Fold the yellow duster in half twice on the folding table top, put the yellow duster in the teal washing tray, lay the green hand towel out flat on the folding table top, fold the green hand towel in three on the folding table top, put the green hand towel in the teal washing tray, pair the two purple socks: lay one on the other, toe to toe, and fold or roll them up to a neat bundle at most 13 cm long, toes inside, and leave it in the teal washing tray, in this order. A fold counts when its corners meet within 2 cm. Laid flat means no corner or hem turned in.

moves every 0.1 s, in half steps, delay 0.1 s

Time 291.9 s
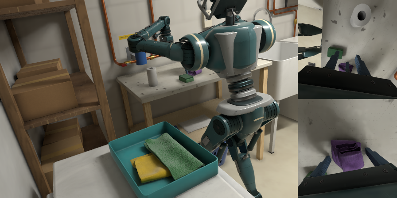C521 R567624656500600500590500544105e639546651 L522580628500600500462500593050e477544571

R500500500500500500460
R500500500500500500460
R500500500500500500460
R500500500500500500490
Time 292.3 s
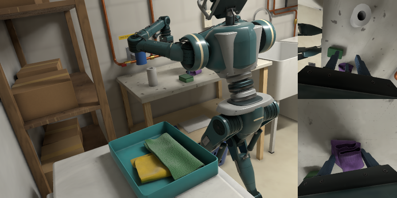C521 R567624656500600500590500544074e639546651 L522580628500600500462500593050e477544571

R500498500500500500490
R500498500500500500490
R500500500500500500490
R500500500500500500490
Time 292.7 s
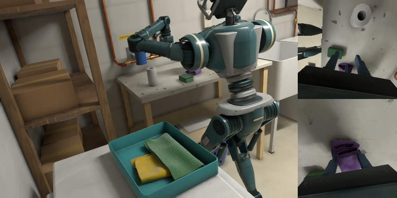C521 R567624656500600500590500544054e639546651 L522580628500600500462500593050e477544571

R500500500500500500490
R500500500500500500490
R500500500500500500490
R500500500500500500490
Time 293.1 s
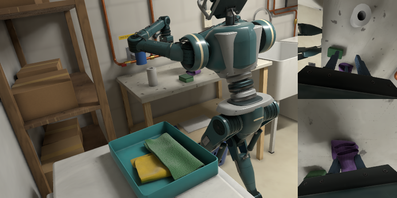C521 R567624656500600500590500544034e639546651 L522580628500600500462500593050e477544571

hold
hold
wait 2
R500492500
R500480500500500500503
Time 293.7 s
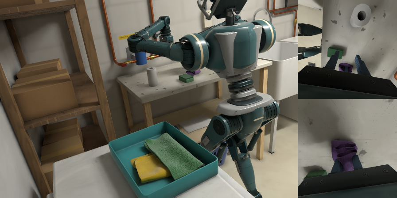C521 R567624656500600500590500544026e639546651 L522580628500600500462500593050e477544571

R501462498
R503444493500502500500
R507432483500504500497
R511424474500504500500e517456490
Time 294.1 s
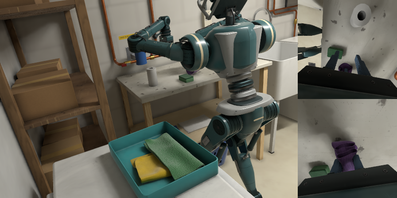C521 R567616655500600500590500544029e641543651 L522580628500600500462500593050e477544571

R515424465500504500500e521452487
R516428457500506500500e522456488
R516438457500506500500e518464488
R514450462498504499500e515470489
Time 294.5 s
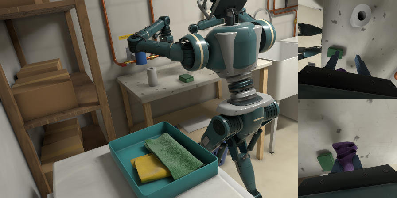C521 R571597647499600501592500540026e646531648 L522580628500600500462500593050e477544571

R511466474498504499503
R506478485
R503490493
R501496498500500500497
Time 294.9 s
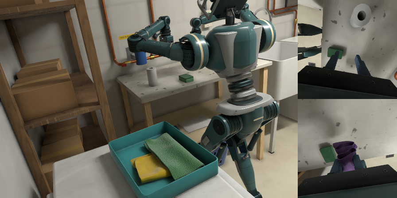C521 R573591642500600500593500538029e648528646 L522580628500600500462500593050e477544571

hold
R500500500500500500490
hold
R500500500500500500510
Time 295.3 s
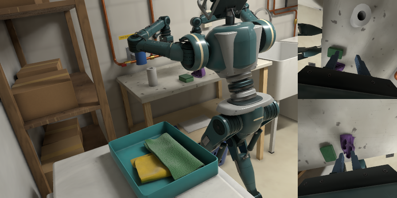C521 R573590642500600500593500538018e648528646 L522580628500600500462500593050e477544571

hold
hold
hold
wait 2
R498506499498496499503
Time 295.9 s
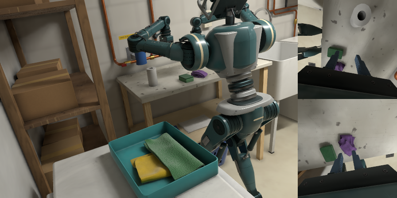C521 R573590642500600500593500538028e648528646 L522580628500600500462500593050e477544571

R494510500495492496511
R491518501493488495500
R487524499492482494512
R487532501488476493500
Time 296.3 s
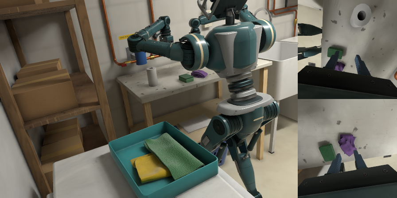C521 R572593642502600497590499543039e646530647 L522580628500600500462500593050e477544571

R485536500487472490515
R482538501487472490500
R483536499487474490511
R485532500486476492500
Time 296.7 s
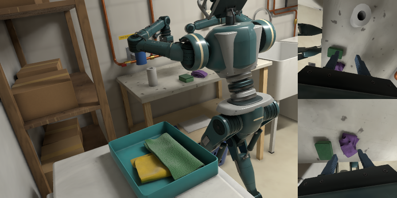C521 R568600642510599488580499560063e638536649 L522580628500600500462500593050e477544571

R487528501490478494503
R491520501493484495500
R494512500497492497500
hold
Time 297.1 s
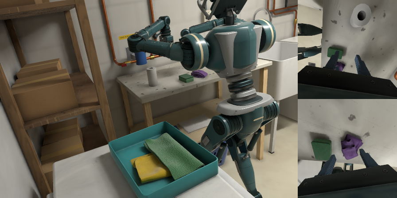C521 R565607642519597482569500573074e629543649 L522580628500600500462500593050e477544571

R500500500500498500500
hold
R500500500
hold
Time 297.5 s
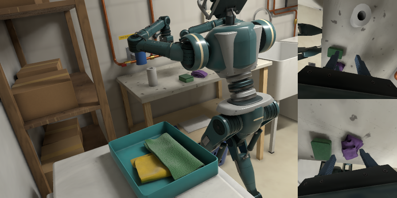C521 R565607642519597482568500574074e629543649 L522580628500600500462500593050e477544571

R500504500501502503500
R503508499505502504500
R505516498508500508500e516494502
R507522499511500511500
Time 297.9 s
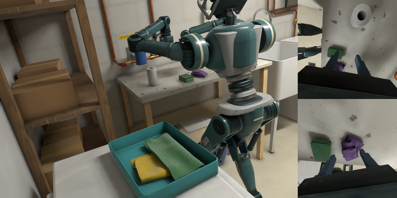C521 R566609641516598485568500573074e631542649 L522580628500600500462500593050e477544571

R508526497514500514500
R510530496515500515500
R509528495514500514500
R506524496512502512497
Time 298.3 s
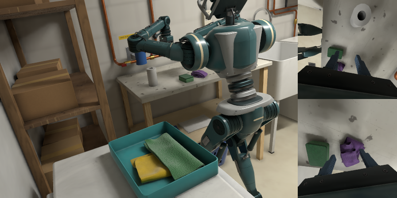C521 R568614641506600495568500573074e637542650 L522580628500600500462500593050e477544571

R505516498508502508500
R503508497504500506500
R503504499
hold
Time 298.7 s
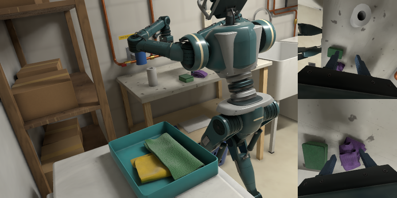C521 R569617640500600500568500573071e640543651 L522580628500600500462500593050e477544571

hold
R500500500500500500460
R500500500500500500460
R500500500500500500460
R500500500500500500460
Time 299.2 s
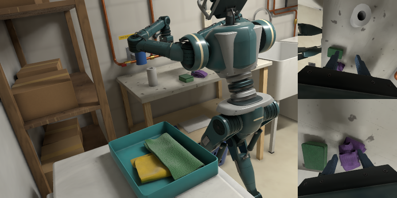C521 R569618640500600500568500573052e641543651 L522580628500600500462500593050e477544571

R500500500500500500490
R500500500500500500490
R500500500500500500490
R500500500500500500490
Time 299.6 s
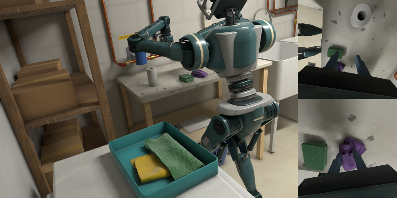C521 R569618640500600500568500573031e641543651 L522580628500600500462500593050e477544571

R500500500500500500490
R500500500500500500490
R500500500500500500491
R500500500500500500492
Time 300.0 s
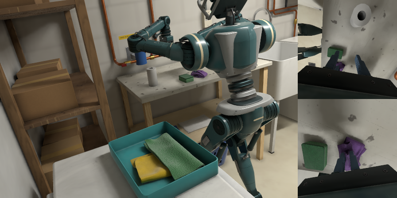C521 R569618640500600500568500573011e641543651 L522580628500600500462500593050e477544571

hold
R500500500500500500495
hold
hold
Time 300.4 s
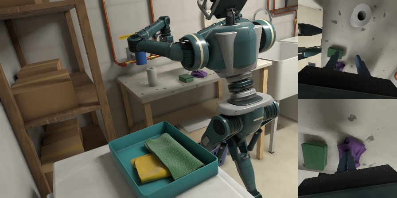C521 R569618640500600500568500573004e641543651 L522580628500600500462500593050e477544571

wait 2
R500492500502500501500
R499484502505502504500
R500476504508502508500
R500470504510504508500
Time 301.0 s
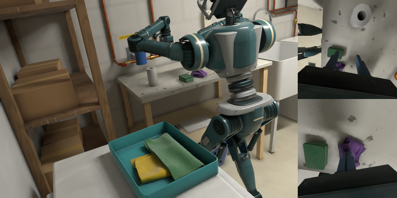C521 R569616640499600501569500572004e642542651 L522580628500600500462500593050e477544571

R501474509508506508500e515478495
R500484515505508504500
R497496523501510503500
R496508526500512500500
